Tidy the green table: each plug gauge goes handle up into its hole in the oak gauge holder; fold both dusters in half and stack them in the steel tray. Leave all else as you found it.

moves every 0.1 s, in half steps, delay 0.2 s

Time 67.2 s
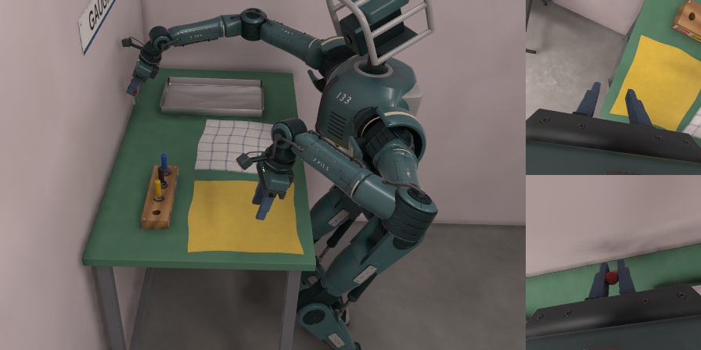C538 R399729652450586499498500600015e498677673 L505716489474596496483500598044e575674443

R530496390500480500500
R530498388500480500500
R532500389500480500500
R532500390500480500500
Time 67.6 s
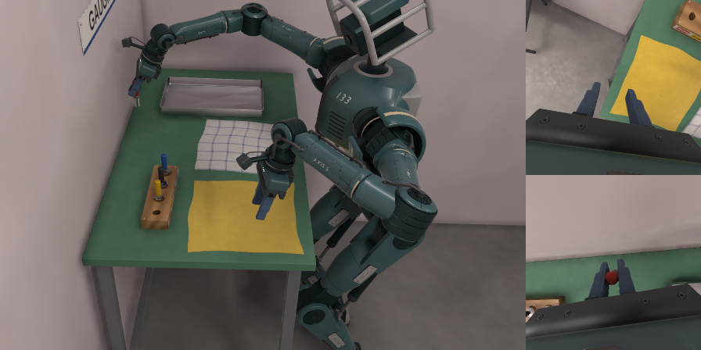C538 R404724632451587493485500599015e498672671 L505716489474596496483500598044e575674443

R532500389500480500500e485484463
R532500389500480500500
R532498389500480500500
R532500390498480499500
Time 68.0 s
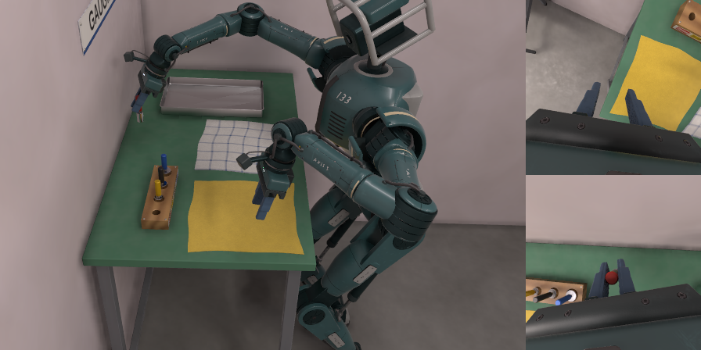C538 R411724608452587486470499596015e495670665 L505716489474596496483500598044e575674443

R532500390498480499500
R532500389500480500500
R532500389500480500500
R532498390500480500500e487498437
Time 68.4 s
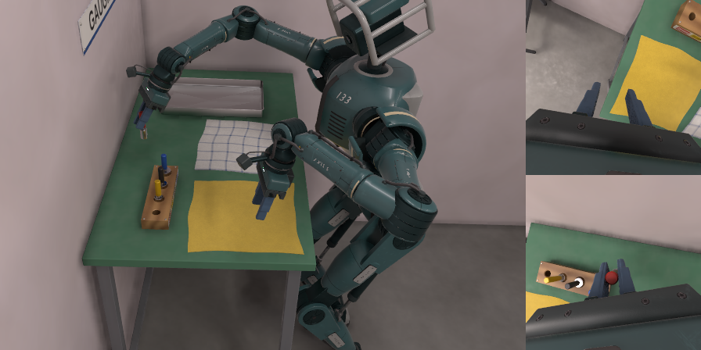C538 R418724585455587478457500590015e491668655 L505716489474596496483500598044e575674443

R534498391500478500500e489496431
R534500389500478500500e492498428
R532500390500480500500
R532500390498480499500
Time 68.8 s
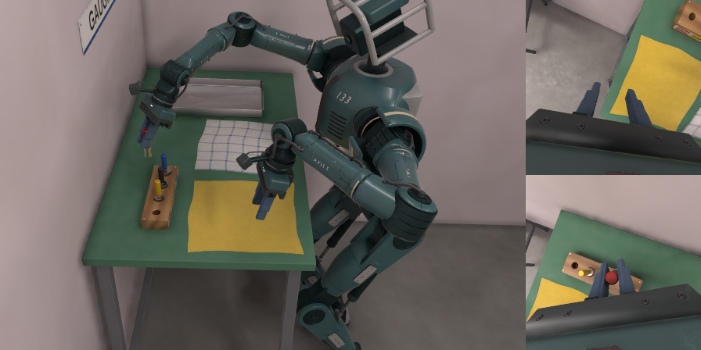C538 R425724561459587472443500582015e488668641 L505716489474596496483500598044e575674443

R532500390497480501500
R532508397499482502500
R523538423500486500500
R513568454500492500500
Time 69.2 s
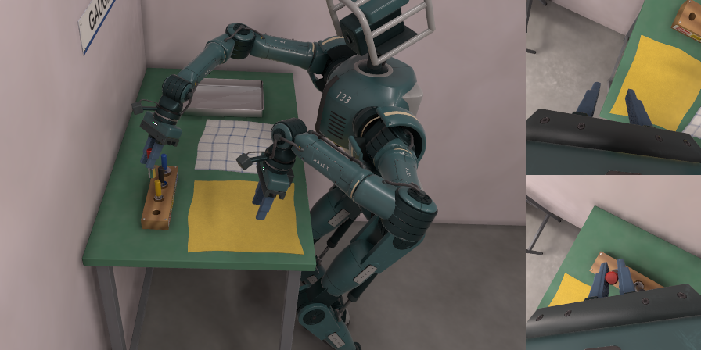C538 R431724537463587466432500573015e488670624 L505717489474596496483500598044e575674443

R504570482
R501550496
R502526501
hold
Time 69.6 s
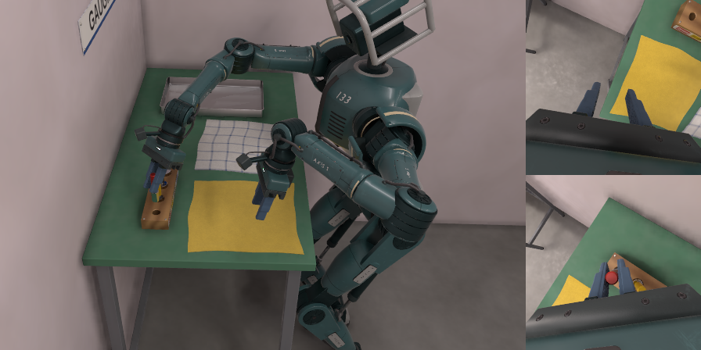C538 R434737529465587464428500570015e488677614 L505717489474597496483500598044e575674443

hold
R499498502
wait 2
R499498502
hold
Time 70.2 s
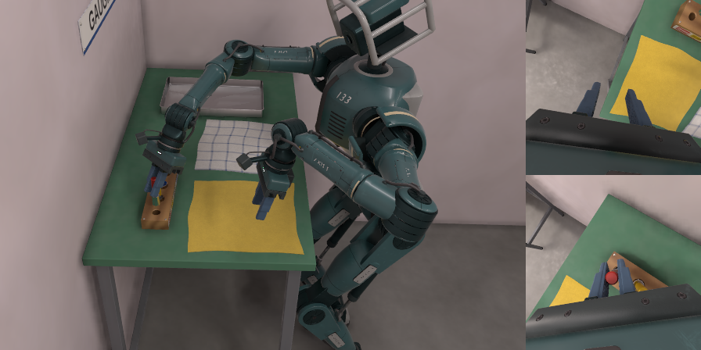C538 R434739529465587464428500570015e488679614 L505717489474596496483500598044e575674443

hold
hold
R499518497
R497536497
R499538497
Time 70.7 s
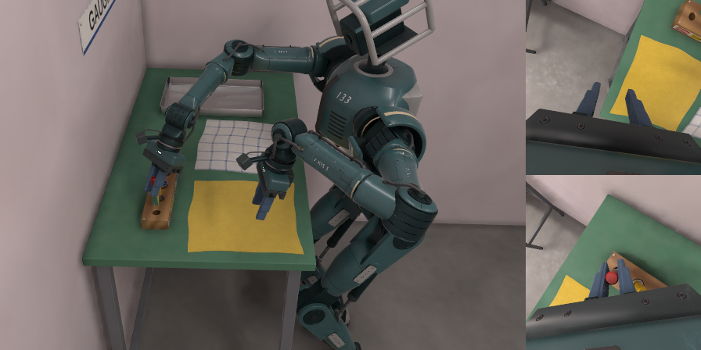C538 R434739529465587464428500570015e488679614 L505717489474596496483500598044e575674443

R499528497
R501524498
R500524500
R500526500
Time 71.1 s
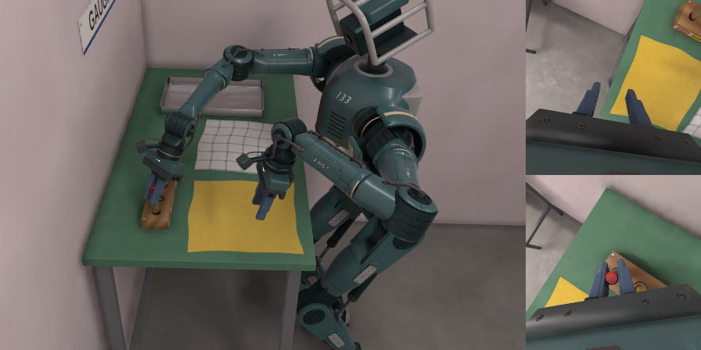C538 R434746528465587464428500570015e488683613 L505716489474596496483500598044e575674443

R500528500
R500518500
hold
hold
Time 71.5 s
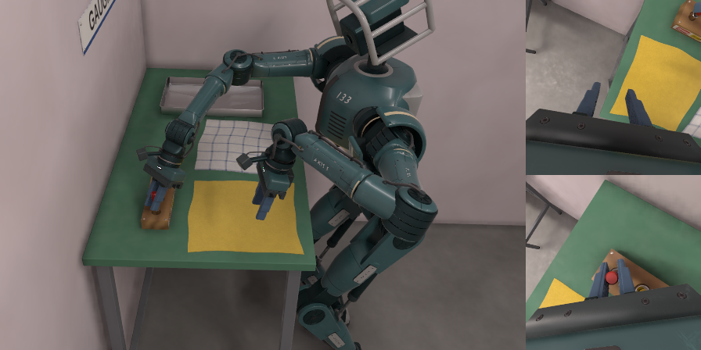C538 R434751528465587464428500570015e488686612 L505716489474596496483500598044e575674443

R500504500500500500523
hold
hold
hold
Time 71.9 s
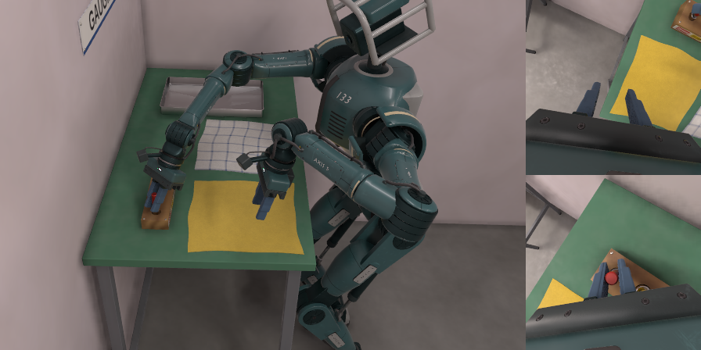C538 R434752528465586464428500570021e488686612 L505716489474596496483500598044e575674443

hold
hold
R500486500 L499502502500504500500
R500460500 L498504506499514497500
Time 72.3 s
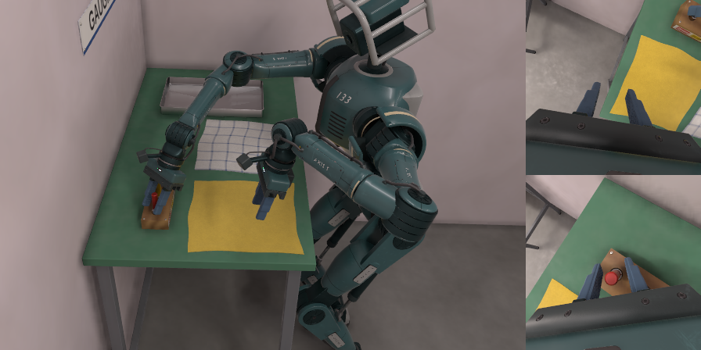C538 R434752528465586464428500570038e488686612 L505716489474596496483500598044e575674443

R503430503501502498500 L497506510497524497503
R506408506499506496500 L496508513495532496500
R515412511497514491504e503444516 L497510516496536494500
R525438519494524485500 L497510516497538495500
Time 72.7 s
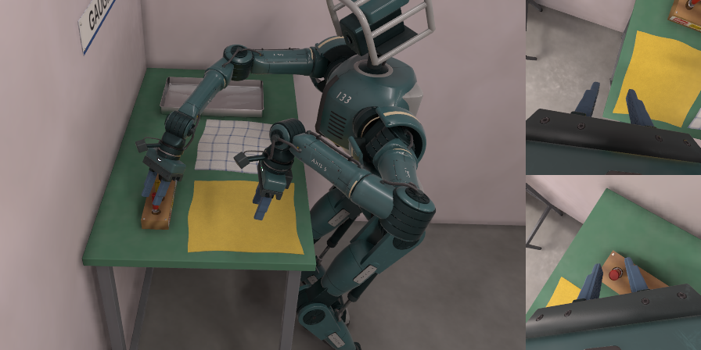C538 R434742529465587465429500571038e488682613 L505718491475597497495501600047e574674443

R534466524495530482506 L495512515497538495503
R536486524494532479500 L495512515495538496500
R534496524494532479503 L495510515495538496500
R534500524494532481500 L496510513496538494500
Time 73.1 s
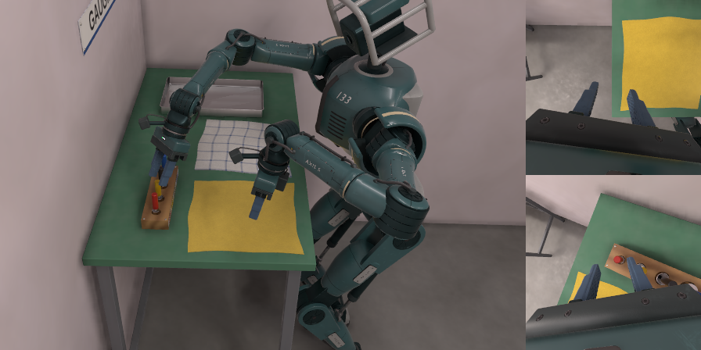C538 R440730533468589467444510582046e488672618 L504720494479598501523504597050e571673443

R536500524494534481503 L496510513496538494504
R536502526496534480500 L497512516496538494500e481490506
R536502526496534480504 L497512516495538496500e483486507
R536502524495534482500 L496510513495538496500e481492506
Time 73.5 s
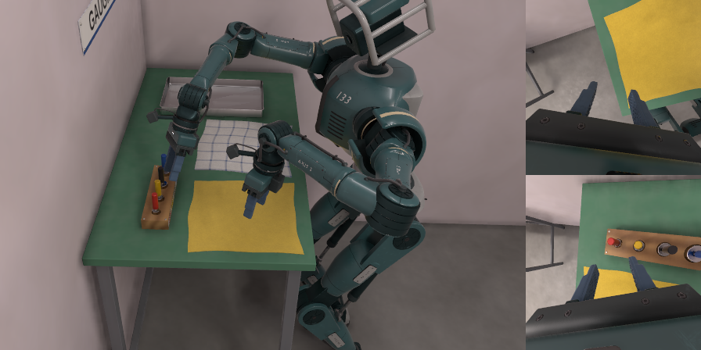C538 R447730538473592470468521592052e488669623 L503722497484599503550505587054e567673444

R536502524497534482500 L496510513496538494500
R536502526497534482500 L497510516496538494500
R536500524497534482500 L497510516496538494503
R536500526497536484500 L498512514496538494500
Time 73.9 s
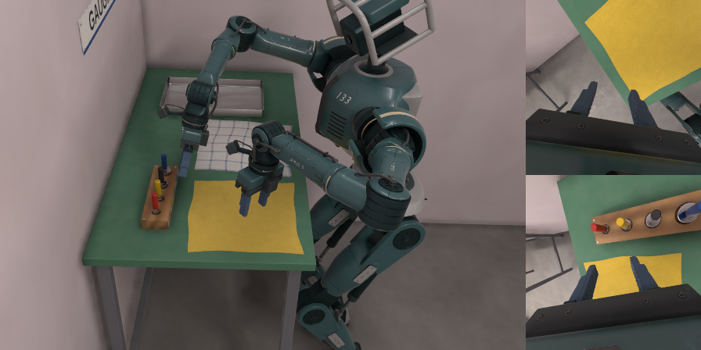C538 R455730543479594474495526597056e488666628 L502725500488599504572506569054e563671446

R536502524499536485500e507480517 L496512513497538495500
R536502524499534483500 L496510513497538495500
R536500524501534484500 L496510513495538496500
R536500526501536485500 L496510513495538496500e475492513
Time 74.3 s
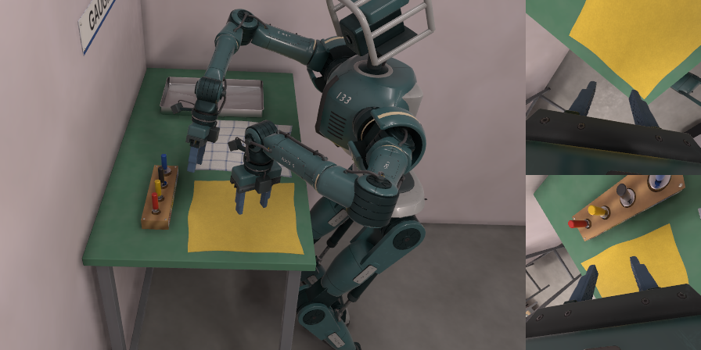C538 R463730549483596477523527594056e489663633 L501727503494600504589504545057e558671447

R536500526502536488500 L496510513496538494500e478492510
R536502526502536488500 L496510511496536494500e477494512
R536502526502538488500 L499510510497530497500
R536500526504538489500 L498506508499522497500
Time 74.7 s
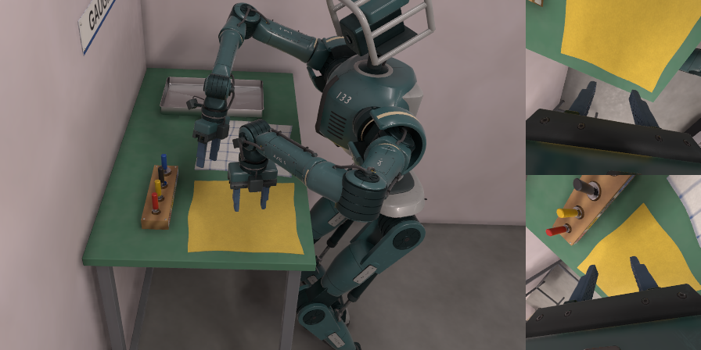C538 R470730554487597482550522584056e491660636 L500729506498600502598501518057e553669450

R536500526504538489500 L498504506498514499500
R536502526504536489500
R536500526503536490500
R537500527505538491500
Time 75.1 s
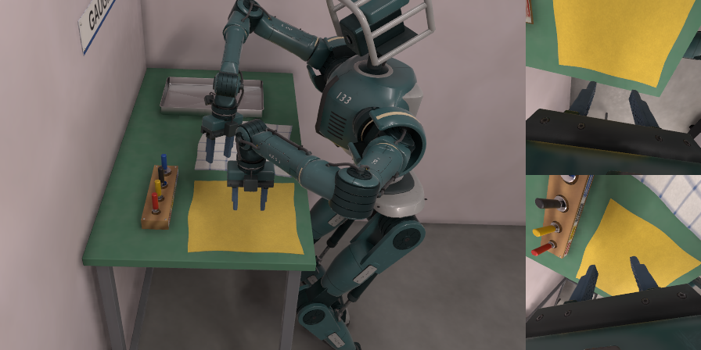C538 R478730560491599487573516567056e492657639 L500730508500600500600500504057e549669451

R537500527505538491500e513476506
R536500526507538492500
R536500526506538494500
R536502526506536494500
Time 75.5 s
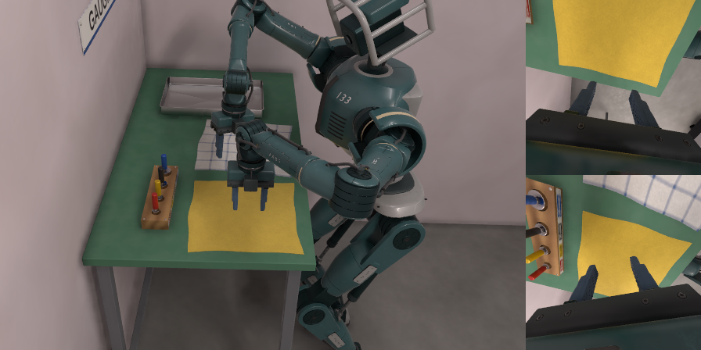C538 R486730566494599492589509544056e494653641 L500730508500600500600500504057e549669451

R536500526504536493500
R534500526504536493500
R530500523506530494500
R522500516506522496500
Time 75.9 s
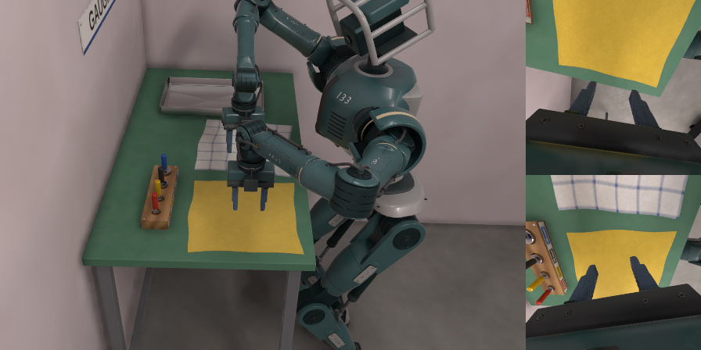C538 R493730571497600497598503519056e497649643 L500730508500600500600500504057e549669451

R512502508503514497500
R505500504
hold
R500500500
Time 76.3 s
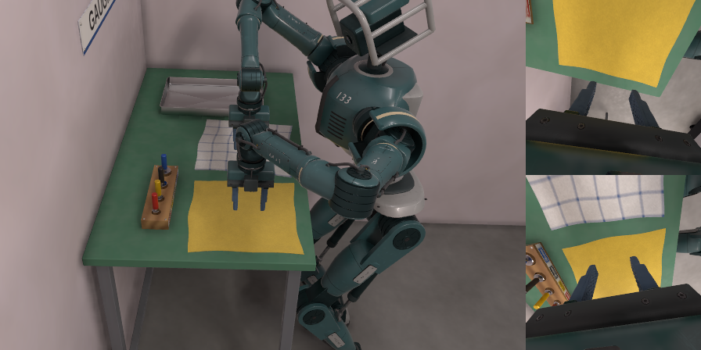C538 R497730574500600500600500504056e498647644 L500730508500600500600500504057e549669451

hold
hold
hold
R501502498
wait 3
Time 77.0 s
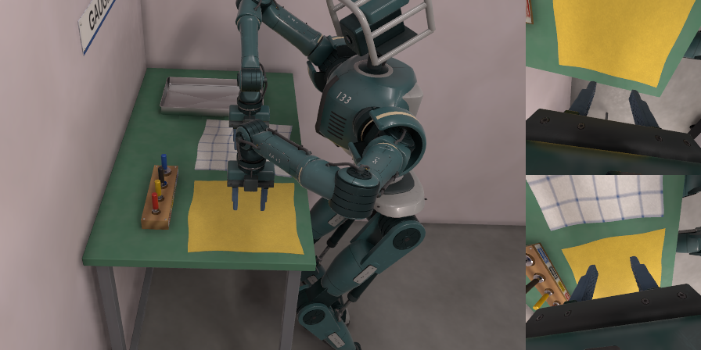C538 R497731574500600500600500504056e498647644 L500730508500600500600500504057e549669451

R500520500 L500520500
R498544499 L498542499
R496570499e482524479 L499566497501500498500
R496586501e479532474 L497578497
R496592501e475542473 L499586497
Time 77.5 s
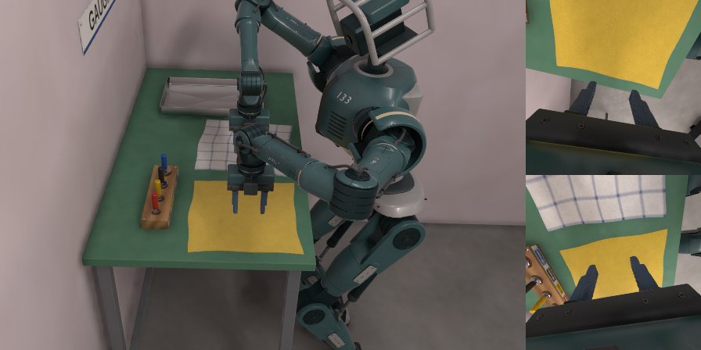C538 R497735574500600500600500504056e497649642 L500735508500600500600500504057e549671451

R496588499e476542475 L498584499
R498574499e482536477 L498572499
R500556500e487528481 L500556500
R498538499 L500538500
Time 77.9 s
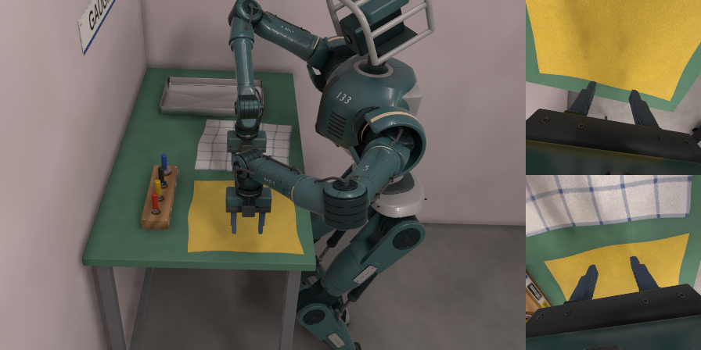C538 R496754574500600500600500504056e492657636 L499752507501600500600499504057e546678452

R500526500 L500526500
R500520500 L500520500
R500516500 L500516500
R500514500 L500510500
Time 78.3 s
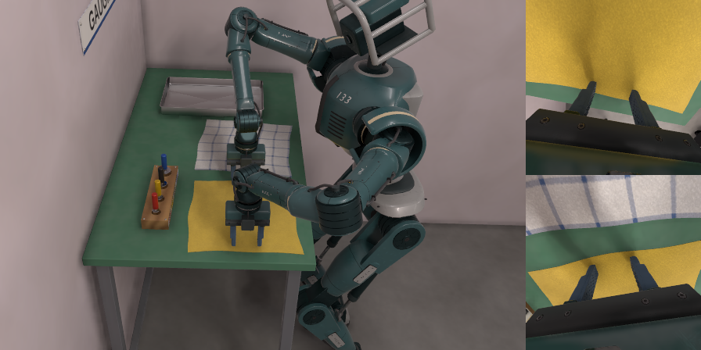C538 R496763574500600500600500504056e490662633 L499762507501600500600499504057e544681452

hold
L498502499500498500497
hold
hold
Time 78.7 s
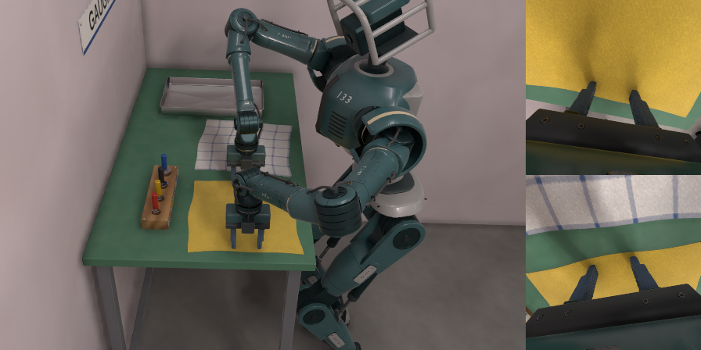C538 R496764574500600500600500504056e489663633 L500764507500600500600500504057e543682452

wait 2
L498508499
L498512499
L498512499500500500503
hold
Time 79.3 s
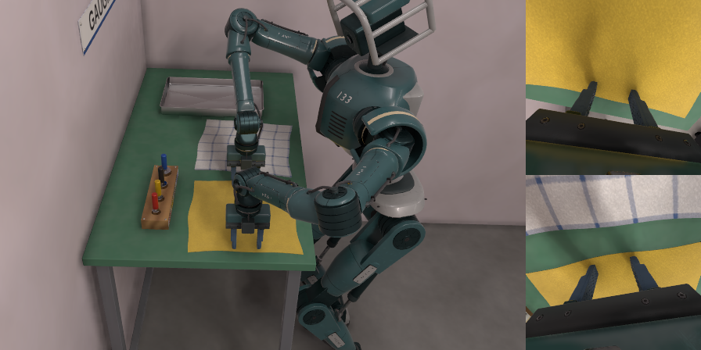C538 R496764574500600500600500504056e489663633 L499764507500600500600500505054e543682452

hold
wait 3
R500510500498500499490 L500510500501500498490
R500510500498500499490 L500510500501500498490
R498510499500500500490 L500510500502500501490
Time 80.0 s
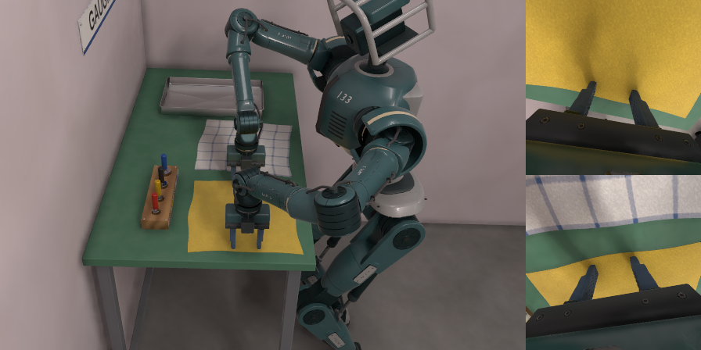C538 R496764574500600500600500504056e489663633 L499764507500600500600500505056e543682452

R500510500500500500490 L504512499502500501490
R499510502500500500490 L503510499501500498490
R497508501500500500490 L498510499500500500490
R497508501500500500490 L498508499500500500490
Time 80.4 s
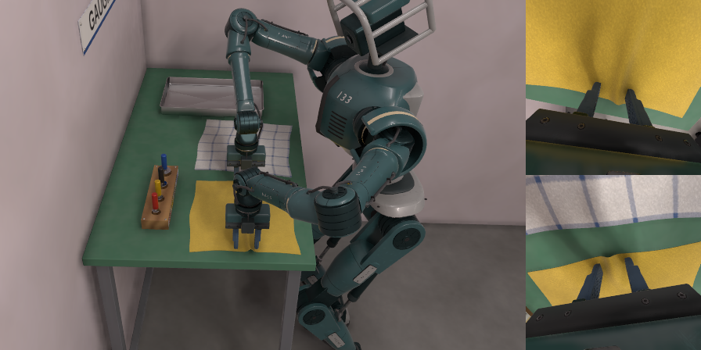C538 R496764574500600500600500505038e489663633 L500764507500600500600500504039e543683452

R497506501500500500490 L501508498501500498490
R499506502500500500490 L501506498501500498490
R497506501500500500490 L501506498500500500490
R499504502500500500492 L503504499500500500491
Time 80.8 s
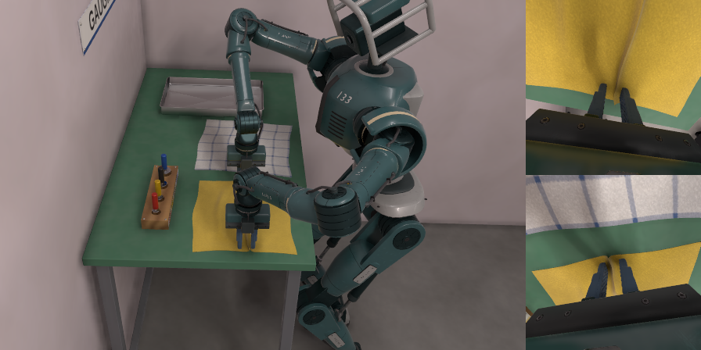C538 R496764574500600500600500505020e489663633 L499764507500600500600500504021e543683452

R499504502500500500495 L500504500500500500494
L498504499500500500495
hold
hold
